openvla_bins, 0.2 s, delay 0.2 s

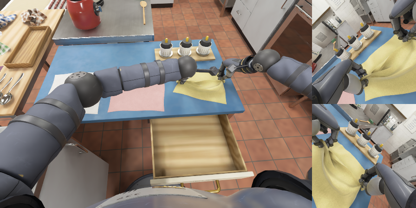R 313 -119 694, 0 52 85, -26 -82 51, 0, tips 17 50 121, 24 55 125, 7 49 123, -10 43 56, -22 42 51. L 121 -105 699, 0 52 86, -9 85 -51, 1, tips 16 -43 121, 23 -59 125, 6 -57 124, -10 -43 56, -22 -42 51. Base. Head -5 58. Camera 1429, 0 -53 -85

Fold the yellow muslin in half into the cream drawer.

128 128 128 128 128 128 0 128 128 128 128 128 128 128 128 128 128 128 128 128 128 128 127 126 126 128 128 128 0 128 128 128 128 128 128 128 128 128 128 128 128 128 128 128 128 128 128 128 128
